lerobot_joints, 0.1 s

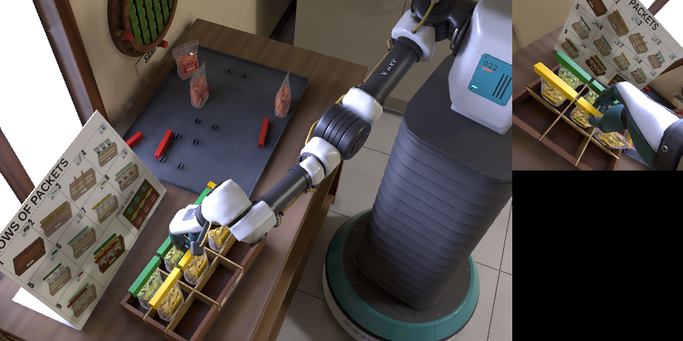R joints 62 4 32 -25 -81 73, 665 -352 947, 2 14 -99, 27 -95 -13, 11, tips 17 35 126, 22 62 124, 4 60 122, -10 40 66, -22 39 60. Torso joints 380. Base. Camera 1026 101 2044, -46 -35 -82, -61 79 0
{"j1.pos": 62.1, "j2.pos": 4.3, "j3.pos": 32.5, "j4.pos": -25.0, "j5.pos": -81.1, "j6.pos": 73.1, "grip.pos": 11, "thumb_x.pos": 17.4, "thumb_y.pos": 35.0, "thumb_z.pos": 125.5, "index_x.pos": 22.1, "index_y.pos": 62.3, "index_z.pos": 124.0, "middle_x.pos": 4.3, "middle_y.pos": 59.6, "middle_z.pos": 121.9, "ring_x.pos": -9.6, "ring_y.pos": 40.4, "ring_z.pos": 65.6, "little_x.pos": -21.6, "little_y.pos": 38.9, "little_z.pos": 59.9, "t1.pos": 380.2, "forward.pos": 0.0, "left.pos": 0.0, "turn_left.pos": 0.0}

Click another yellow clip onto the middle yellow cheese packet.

{"j1.pos": 62.0, "j2.pos": 4.3, "j3.pos": 32.5, "j4.pos": -25.0, "j5.pos": -81.0, "j6.pos": 73.2, "grip.pos": 30, "thumb_x.pos": 16.4, "thumb_y.pos": 21.0, "thumb_z.pos": 124.5, "index_x.pos": 22.1, "index_y.pos": 73.3, "index_z.pos": 125.0, "middle_x.pos": 4.3, "middle_y.pos": 70.6, "middle_z.pos": 123.9, "ring_x.pos": -9.6, "ring_y.pos": 40.4, "ring_z.pos": 65.7, "little_x.pos": -21.4, "little_y.pos": 38.9, "little_z.pos": 60.0, "t1.pos": 380.1, "forward.pos": 0.0, "left.pos": 0.0, "turn_left.pos": 0.0}
